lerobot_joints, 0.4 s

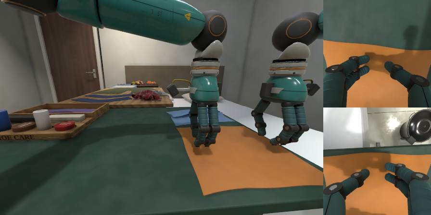R joints 89 79 -68 109 90 -82 -133, 479 -281 834, -1 0 -100, -100 -8 1, 28, tips 0 -23 145, 12 22 147, -12 22 146. L joints 115 22 -85 79 -85 80 86, 471 -94 835, -2 1 -100, 100 9 -2, 28, tips 0 23 146, 12 -22 147, -12 -22 147. Torso joints 407. Base. Head 0 15. Camera 192 0 984, 97 0 -26, 0 -100 0
{"right_j1.pos": 88.7, "right_j2.pos": 78.7, "right_j3.pos": -68.3, "right_j4.pos": 109.2, "right_j5.pos": 89.6, "right_j6.pos": -81.9, "right_j7.pos": -133.1, "right_grip.pos": 22, "right_thumb_x.pos": 0.0, "right_thumb_y.pos": -23.1, "right_thumb_z.pos": 145.0, "right_index_x.pos": 11.5, "right_index_y.pos": 22.3, "right_index_z.pos": 146.8, "right_middle_x.pos": -11.5, "right_middle_y.pos": 22.3, "right_middle_z.pos": 146.5, "left_j1.pos": 115.3, "left_j2.pos": 21.9, "left_j3.pos": -85.1, "left_j4.pos": 78.5, "left_j5.pos": -84.7, "left_j6.pos": 80.4, "left_j7.pos": 85.6, "left_grip.pos": 22, "left_thumb_x.pos": 0.0, "left_thumb_y.pos": 22.8, "left_thumb_z.pos": 145.9, "left_index_x.pos": 11.5, "left_index_y.pos": -22.0, "left_index_z.pos": 146.7, "left_middle_x.pos": -11.5, "left_middle_y.pos": -22.1, "left_middle_z.pos": 146.9, "t1.pos": 406.9, "forward.pos": 0.0, "left.pos": 0.0, "turn_left.pos": 0.0, "pan.pos": 0.0, "tilt.pos": 15.0}

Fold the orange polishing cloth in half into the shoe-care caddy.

{"right_j1.pos": 87.3, "right_j2.pos": 77.9, "right_j3.pos": -68.9, "right_j4.pos": 108.9, "right_j5.pos": 88.2, "right_j6.pos": -80.6, "right_j7.pos": -132.9, "right_grip.pos": 23, "right_thumb_x.pos": 0.0, "right_thumb_y.pos": -23.6, "right_thumb_z.pos": 145.1, "right_index_x.pos": 11.5, "right_index_y.pos": 21.9, "right_index_z.pos": 146.9, "right_middle_x.pos": -11.5, "right_middle_y.pos": 22.5, "right_middle_z.pos": 146.5, "left_j1.pos": 114.1, "left_j2.pos": 21.3, "left_j3.pos": -86.0, "left_j4.pos": 78.2, "left_j5.pos": -85.8, "left_j6.pos": 79.2, "left_j7.pos": 85.5, "left_grip.pos": 22, "left_thumb_x.pos": 0.0, "left_thumb_y.pos": 22.5, "left_thumb_z.pos": 145.9, "left_index_x.pos": 11.5, "left_index_y.pos": -21.6, "left_index_z.pos": 146.7, "left_middle_x.pos": -11.5, "left_middle_y.pos": -21.9, "left_middle_z.pos": 146.8, "t1.pos": 406.9, "forward.pos": 0.0, "left.pos": 0.0, "turn_left.pos": 0.0, "pan.pos": 0.0, "tilt.pos": 15.0}
